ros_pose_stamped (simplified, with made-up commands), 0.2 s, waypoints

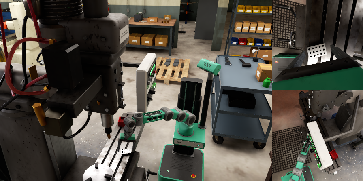R 577 -447 41, 12 -11 -99, 32 -94 14, 104. Camera 1827 -2 1321, -84 -24 -49, -26 96 -2
pose: {position: {x: 0.5766, y: -0.4471, z: 0.0412}, orientation: {x: 0.983, y: 0.167, z: 0.050, w: 0.064}}
gripper: {position: 0.1042}

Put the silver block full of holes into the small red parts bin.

pose: {position: {x: 0.5740, y: -0.4479, z: 0.0418}, orientation: {x: 0.983, y: 0.167, z: 0.047, w: 0.060}}
